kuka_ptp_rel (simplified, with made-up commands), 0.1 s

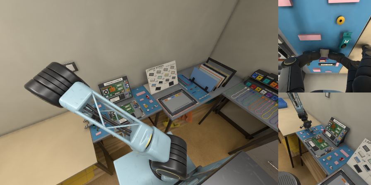R joints -46 52 -18 116 -21 -4 -29, 642 294 16, 36 0 -93, 3 100 1, 20, tips 0 -24 158, 30 117 163, 0 20 160, -30 116 164. Torso joints 563. Base. Camera 12 168 935, 62 -30 -72, -44 -90 0

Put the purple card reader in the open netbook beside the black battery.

PTP_REL {A1 -0.10, A2 -0.24, A3 -0.06, A4 0.26, A5 0.01, A6 -0.01, A7 0.00}
GRIP(16.3)
